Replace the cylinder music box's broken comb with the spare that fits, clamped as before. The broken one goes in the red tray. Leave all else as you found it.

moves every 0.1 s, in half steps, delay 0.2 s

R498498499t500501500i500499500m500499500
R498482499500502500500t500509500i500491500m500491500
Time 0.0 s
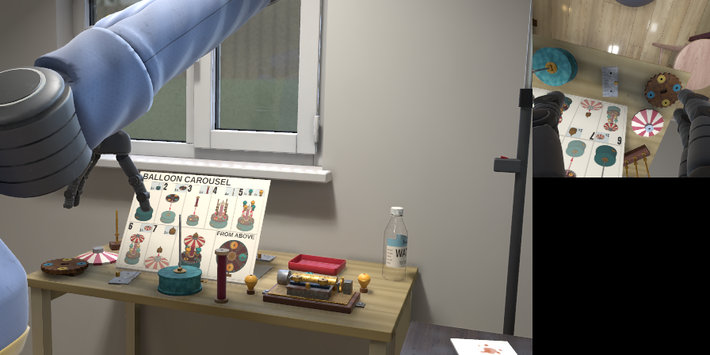C508 R410569597501600500401501517152t500408677i515590678m485590678e495448539

R499458497500504500500t500512500i500488500m500488500
R522448493500512500500t500511500i500489500m500489500
R557454488500526500500t500509499i500490499m500490499e544488460
R582468485500534500500t500507500i500489500m500489500e561498449
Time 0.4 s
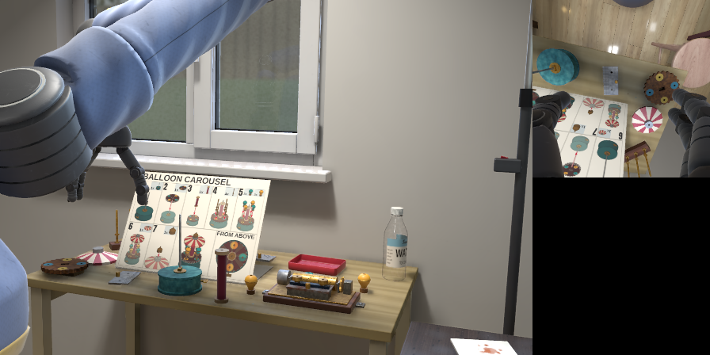C508 R411563597500600500402500519139t500418677i515580679m485580679e495446537

R593482483500536500500t500506500i500489500m500489500e557488440
R597492481498536499500t500506500i500489500m500489500e552482436
R594492482498536499500t500507500i500489500m500489500e555496443
R594498482501536498500t500507500i500489500m500489500e562516448
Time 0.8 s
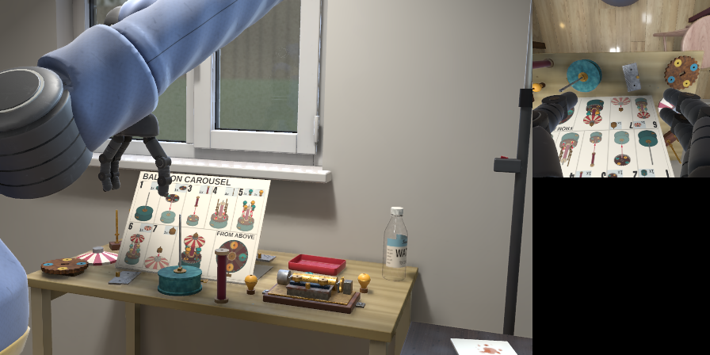C508 R430558594500600500410500544118t500427677i515568678m485568678e507443525

R599500482501536498500t500508500i500489500m500489500e562522448
R599496482498536499500t500508500i500489500m500488500e560524447
R596496483498536499500t500509500i500488500m500488500e556524449
R596498483501536498500t500509500i500488500m500488500e553524446
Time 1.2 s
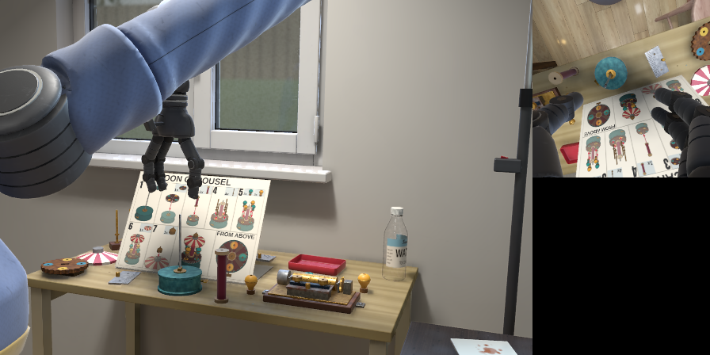C508 R452557590500600500426500567096t500436677i515555678m485555678e521445512

R594498482501536498500t500509500i500488500m500488500e551526445
R597498481499536497500t500509500i500488500m500488500e547528448
R596500483498536499500t500510500i500488500m500488500e544528450
R592506482498536499500t500511500i500487500m500487500e540528452
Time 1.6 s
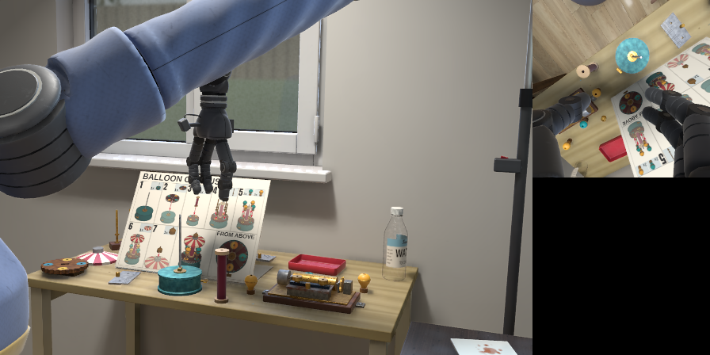C508 R474557586499600500448500585072t500446677i515541678m485541678e533450499

R585510485501532498500t500512500i500487500m500487500
R567522487499528497500t500512500i500494500m500494500
R542536492499524497500t500513500i500494500m500494500
R517538497501520498500t500513500
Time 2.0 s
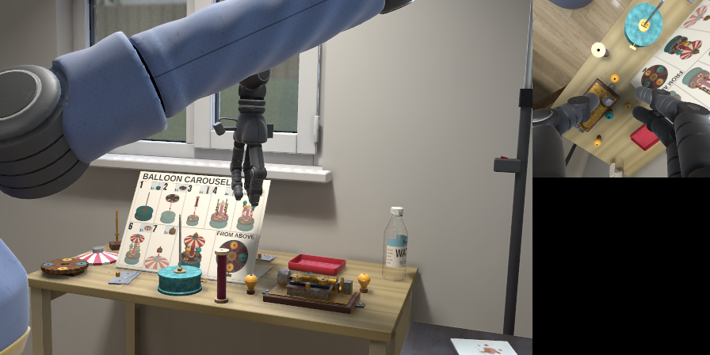C508 R494560582499600500472500596044t500459677i515526678m485526678e542456487

R503532499501514498500i500499500m500499500
R497520498501508498500t500512496i500489497m500489497e501508506
Rt500505500i500499500m500499500
Rt500510497i500492498m500493498
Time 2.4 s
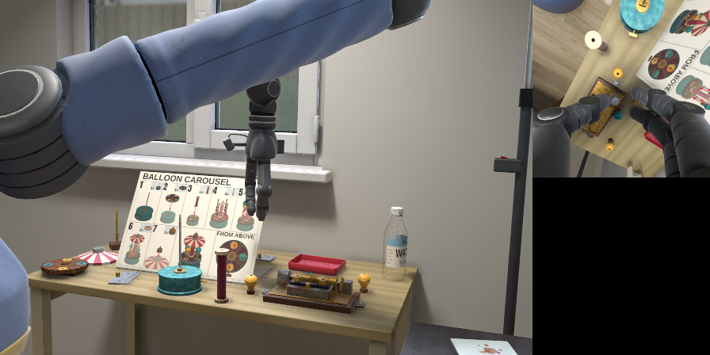C508 R498568582499600500484500599028t500472677i515523678m485523678e546462486

R498496499500500500500t500499501i500504501m500504501
hold
B500500495
Rt500498501 B500500481
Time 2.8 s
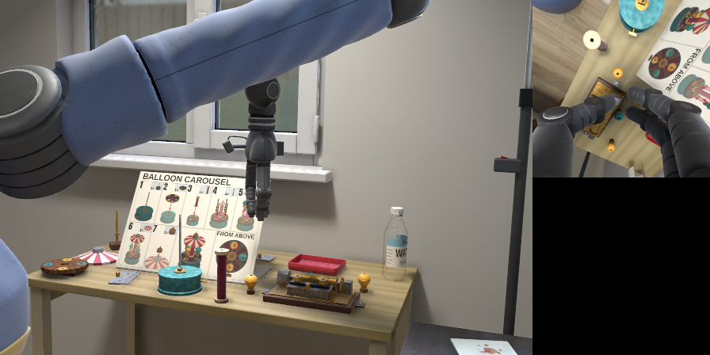C508 R498569582500600500486500599016t500480675i515518677m485518677e546462486

B500500463
B500500449
B500500442
B500500442
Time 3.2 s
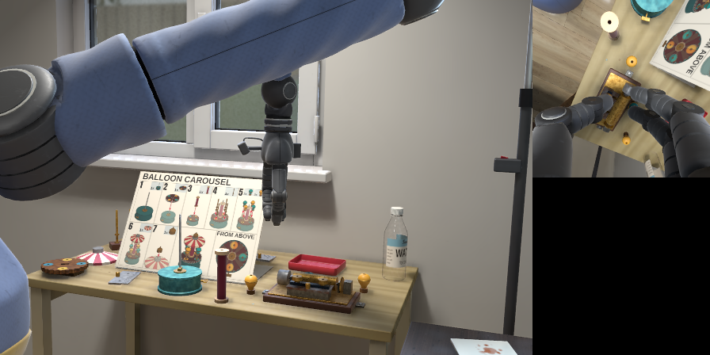C508 R510569570500600500494500600022t500477676i515521678m485521678e549462475

B500500446
B500500458
B500500475
hold
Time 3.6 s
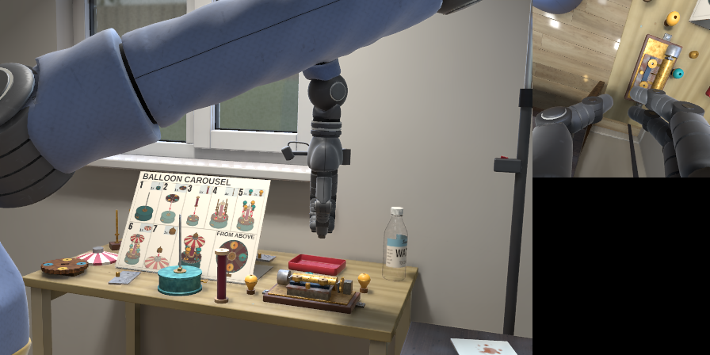C508 R531569544500600500510500599022t500477677i515521678m485521678e554462443

hold
hold
hold
R496496517500518500500
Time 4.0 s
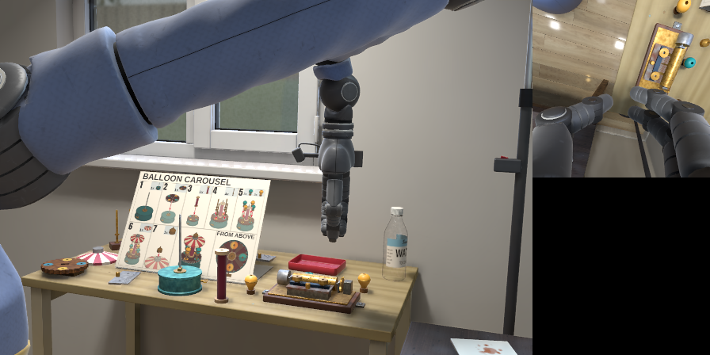C508 R534569540500600500513500599022t500477677i515521678m485521678e554462435

R493496539500538500500
R490498554500550500500
R489498560500558500500e490500558
R490496558500558500500e487498559
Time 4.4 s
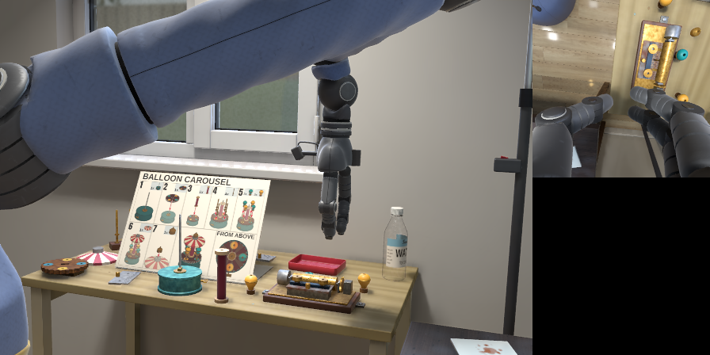C508 R534569545500600500532500595022t500477677i515521678m485521678e553462439

R491496552500552500500e488500550
R494496542501542498500
R494496530501530498500
R495496514502516501500
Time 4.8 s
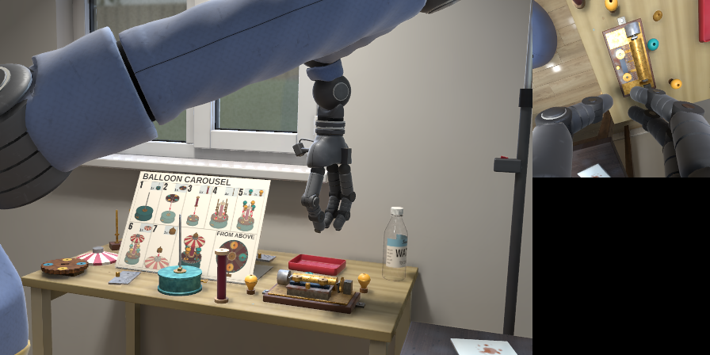C508 R532569558500600499568501574022t500477677i515521678m485521678e550461452

hold
hold
hold
hold
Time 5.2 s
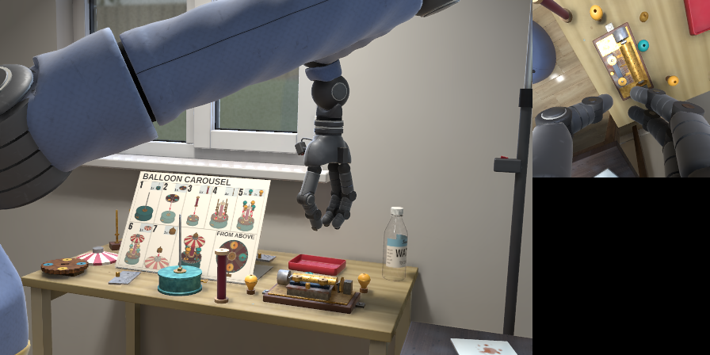C508 R532569561500600500575500566022t500477677i515521678m485521678e550461455

hold
hold
R497494498
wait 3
R498516499501502498500
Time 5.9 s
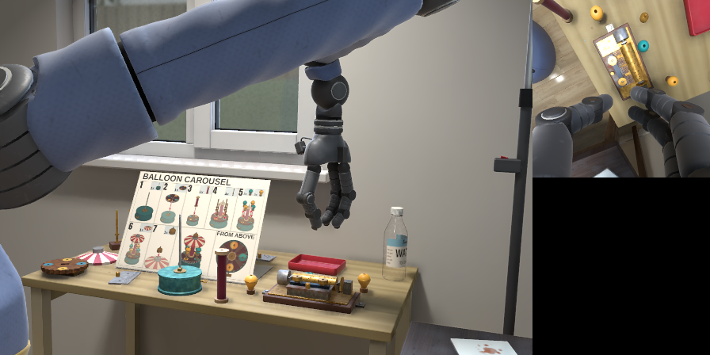C508 R532568561500600500575500566022t500477677i515521678m485521678e550461455

R498534499501506498500
R498546499500508500500
R497550501500510500500e508528513
R496552499500510500500e507524512
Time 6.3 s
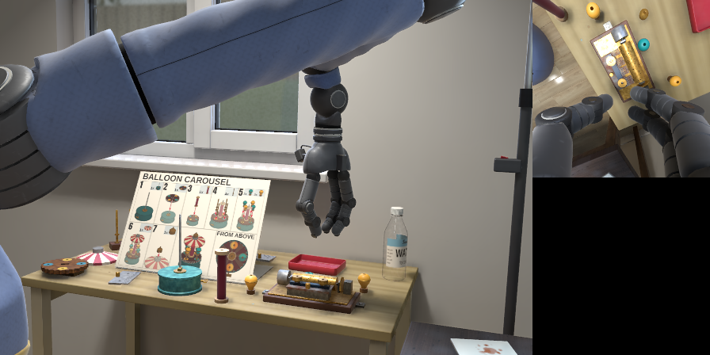C508 R532574561500600500577500564022t500477677i515521678m485521678e551463456

R497552498500508500500e508528510
R497552498e509532508
R498552499500502500500e509530508
R498542499501502498500
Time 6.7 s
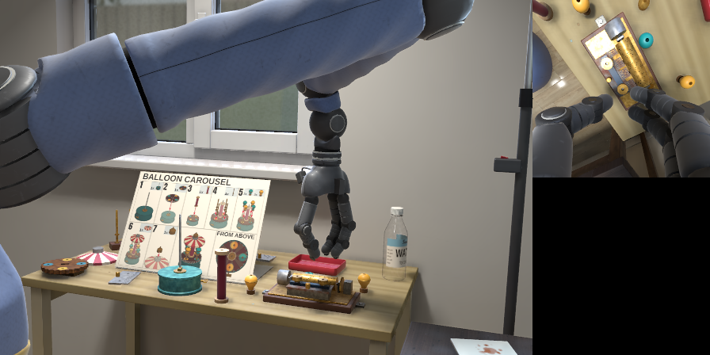C508 R532586561500600500581500559022t500477677i515521678m485521678e552468458

R498534499
R498524499
R498516499
R497508501
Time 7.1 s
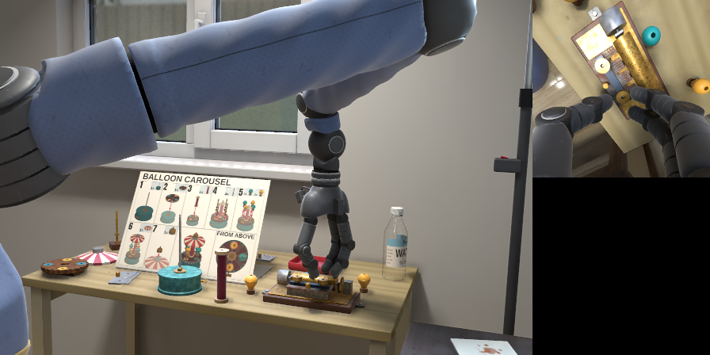C508 R532596561501600500581500558022t500477677i515521678m485521678e553473460

R497506501
hold
hold
hold
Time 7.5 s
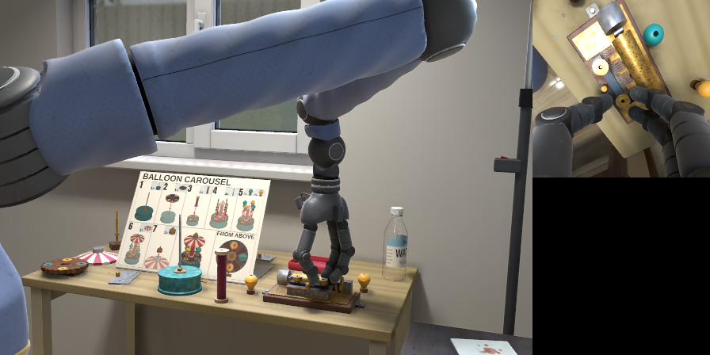C508 R532599561500600500581500558022t500477677i515521678m485521678e554475461

Rt500505500i500495500m500495500
R498496499500498500500
Rt500505500i500495500m500495500
R497496501500498500500t500505500i500495500m500495500
Rt500499500i500495500m500495500
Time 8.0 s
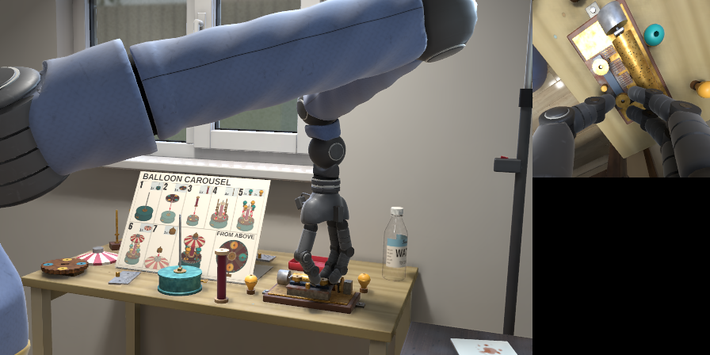C508 R532599561500600500581500559014t500481677i515518678m485517678e554476461

R498498499500492500500t500499500i500495500m500495500
R498498499500460500500t500502499i500499499m500499499e496490502
R498498496501424498500t500508497i500497498m500497498
R498496496501408498500t500513495i500493497m500495497
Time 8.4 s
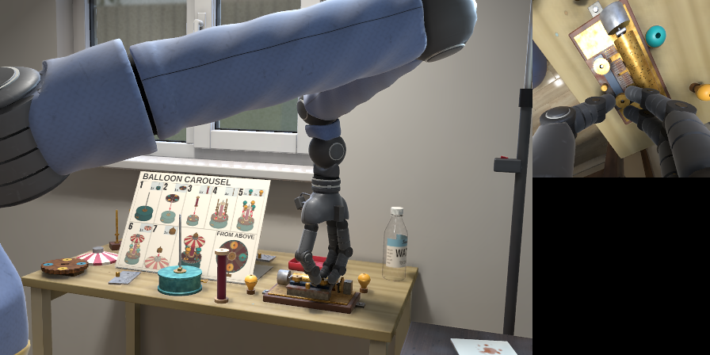C508 R532599561500600500576500565011t500480677i515514679m485514679e554475461

R499496497500408500500t500514495i500489496m500492497e494486506
R500498500500408500500t500511496i500491497
R500498500501406498500t500505499i500495499m500496499e490482508
R501502498501406498500t500499501i500499500m500499500
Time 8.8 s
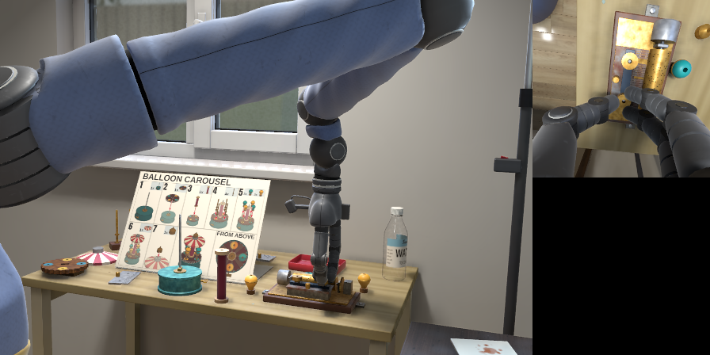C508 R532598560500600500518500598002t500487675i515512677m485512677e552471461

R500502500501406498500t500499501e492486509
R500504500501406498500i500498499m500498499
R500504500501406498500t500502500i500497499m500496499e489484512
R500504500500408500500t500503500i500496499
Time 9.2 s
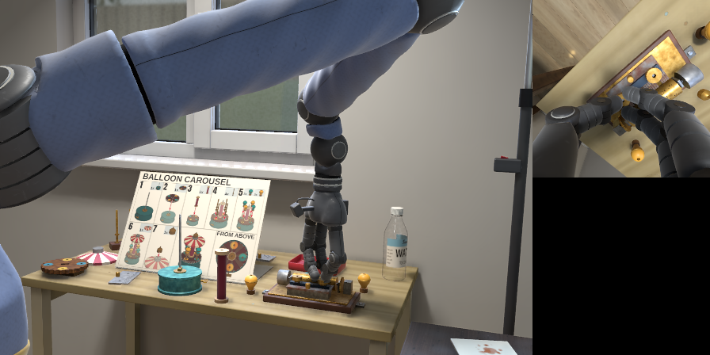C508 R533598561500600501456499590000t500490674i515511677m485511677e550466462

R500504500498406499500t500503499i500496498m500495498e487484515
R499504502501404498500t500504499i500495498
R499504502501404498500m500494498e486480514
R499504502501404498500t500505499i500494498m500494498
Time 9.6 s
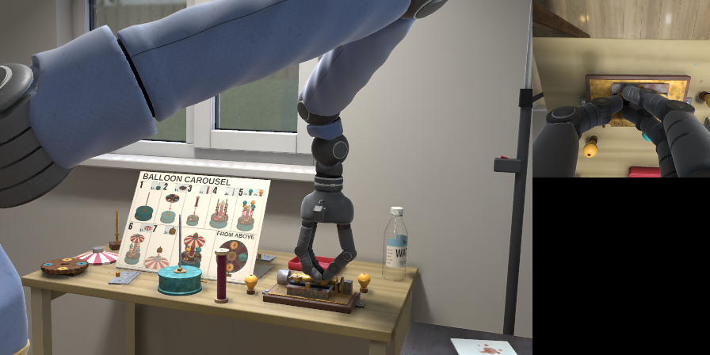C508 R533598561500600500404500529000t500491674i515511677m485511677e547461464

R497504501501404498500e483482518
R497504501500404500500t500505498i500493497m500493497
R497504501500406500500e495500511
R497504501501406498500e503510507
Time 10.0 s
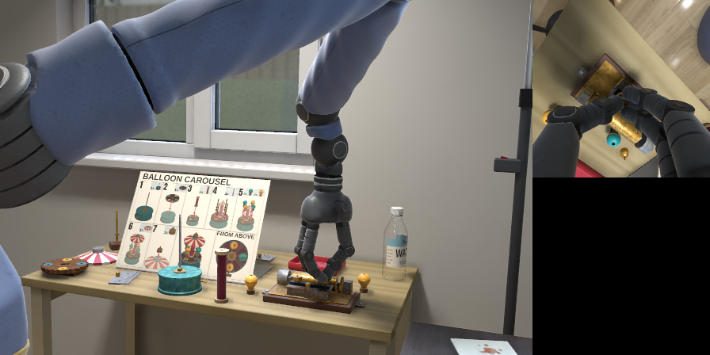C508 R533598562500600500410500457000t500492674i515511677m485510677e544455466

R497504501501406498500e503510507
R497504501501408498500e502510508
R497504501500406500500e503510507
R496504499500406500500e502510508
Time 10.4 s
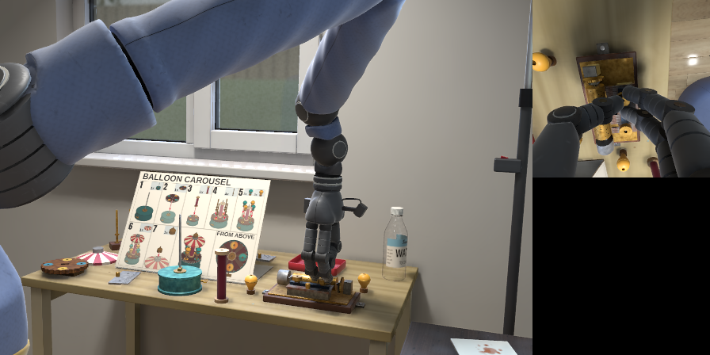C508 R533598562500600500461500408000t500492673i515511677m485510677e542454467

R496504499501406498500e501508506
R496504499501406498500e501508506
R496506499501408498500e502506504
R496506499501406498500e504510505
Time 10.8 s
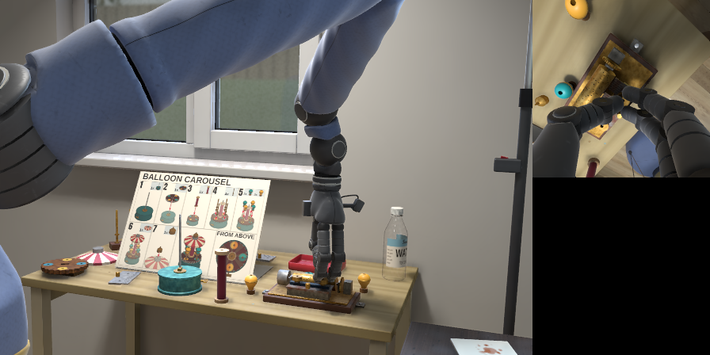C508 R532598562500600500531500405000t500492673i515511677m485510677e542454467

R497506498500404500500e505510503
R497506498500406500500e503510502
R497506498501408498500e503510502
R497506498501406498500e504510501
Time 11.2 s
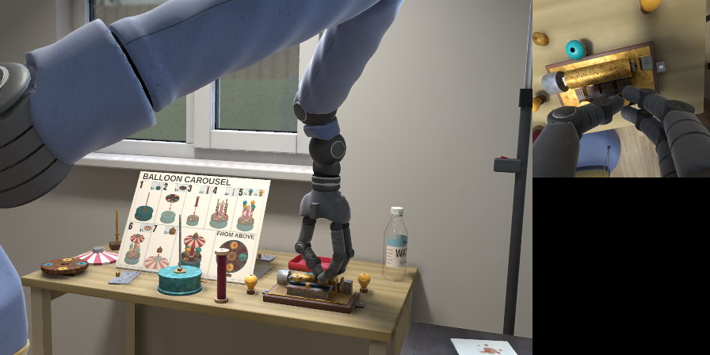C508 R532598562500600500586500450000t500492673i515511677m485510677e542454468

R497506498500404500500e506510502
R497506498500418500500e506510502
R497506498501454498500
hold
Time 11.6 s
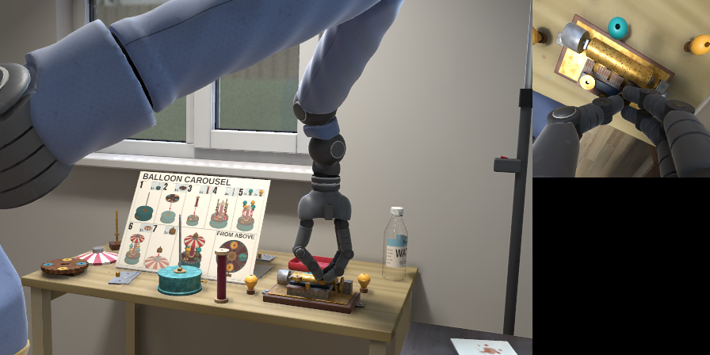C508 R532597561500600500599500510000t500492673i515511677m485510677e542454467

R497506498500498500500
hold
hold
R498496499500500500500
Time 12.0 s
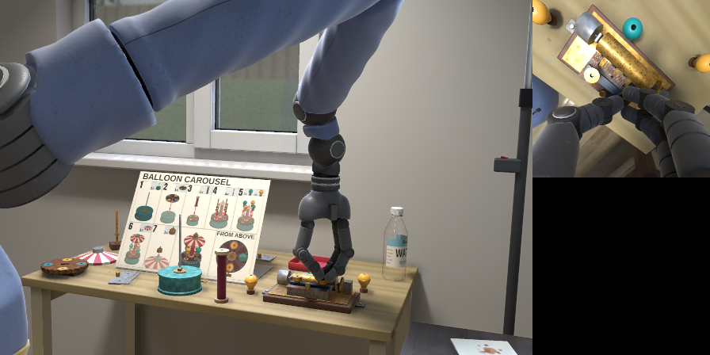C508 R532597561500600500595500531000t500492673i515511677m485510677e542453467

hold
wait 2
R497502498500502500500e509516501
R497506498500504500500t500500499i500498499m500498499e513524499
R497502498t500492502i500505500m500505500e510518499
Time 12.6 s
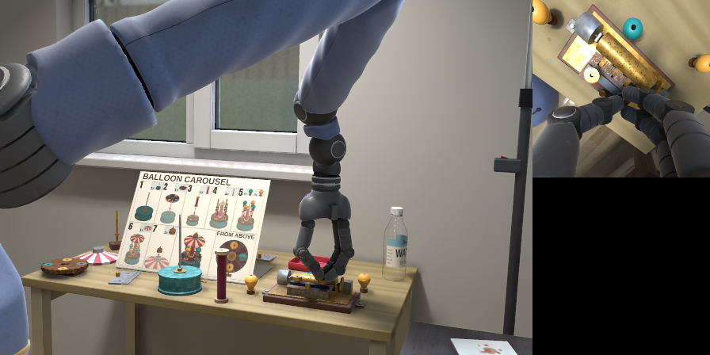C508 R532597561500600500595500531000t500492674i515510677m485510677e542453467

R497498498500508500500t500486503i500510501m500510501
R498496499500542500500t500485504i500511502m500512502
R498496499500578500500t500486503i500508501m500508501
R499496502500594500500t500495501
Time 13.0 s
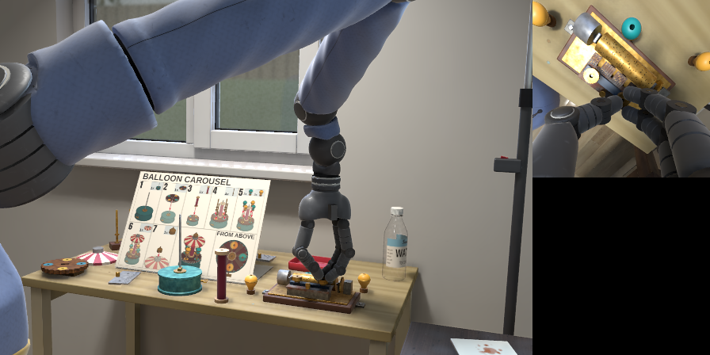C508 R532597561500600500596500528003t500488674i515514677m485514677e544455466

R499498502499598502500t500499500i500501500e512528501
R499498502499600502500t500502500
R499496502500598500500
R500496500500598500500t500501500
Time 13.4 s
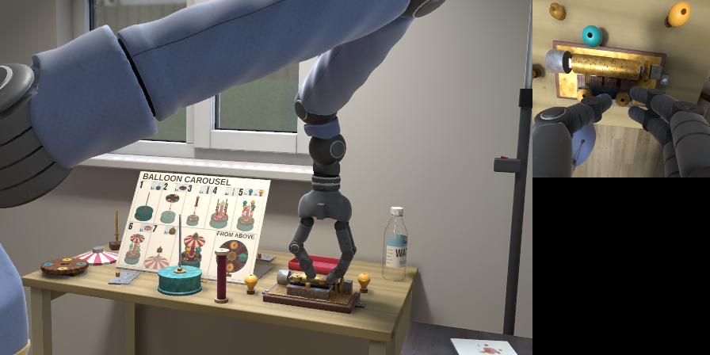C508 R532598561500600500592500462023t500476677i515521678m485521678e547461464

R500498500499598502500e512526501
R499498502499596502500
R497498501498594499500
R500496500498596499500e511524495
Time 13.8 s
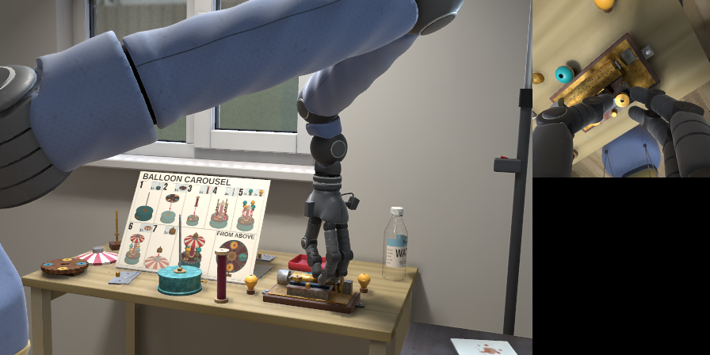C508 R532597562499600500541500409022t500477677i515521678m485521678e550467463

R501496498500594500500
R499498497500594500500
R499498497500594500500e509524497
R499498497499594502500
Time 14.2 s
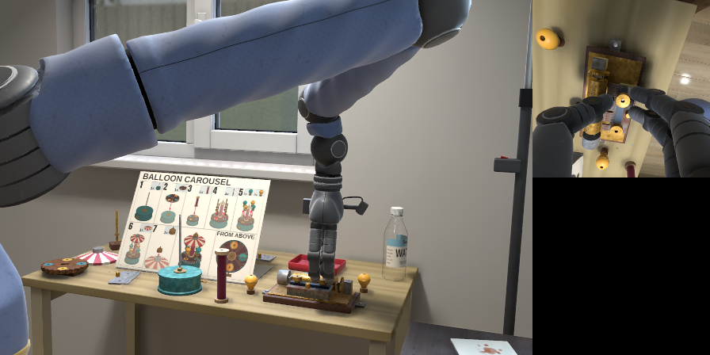C508 R533597562500600500470500405022t500477677i515521678m485521678e552472461

R499496497499594502500e508520496
R499496497500594500500
R499496497500592500500
R497498498499594502500e507520497
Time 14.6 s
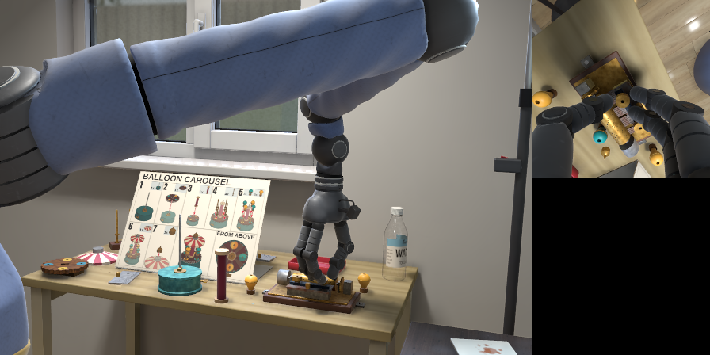C508 R533597561499600500414499449022t500477677i515521678m485521678e554476460

R497498498499594502500
R497496498500594500500
R498498496500594500500e506518499
R497496498499594502500
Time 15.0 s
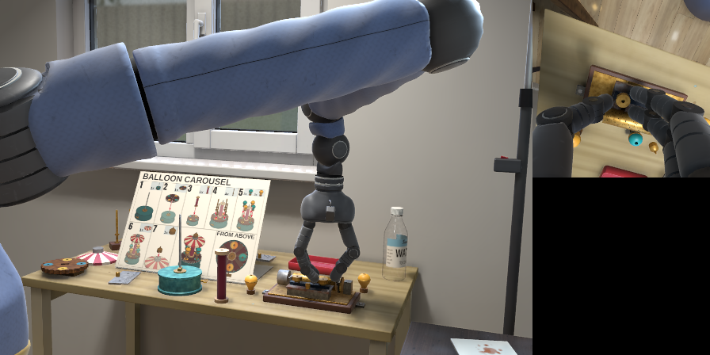C508 R533597561499600500402499518022t500477677i515521678m485521678e556480459

R497496498499594502500
R497498498500592500500e503518502
R496498499500594500500
R494496498500594500500
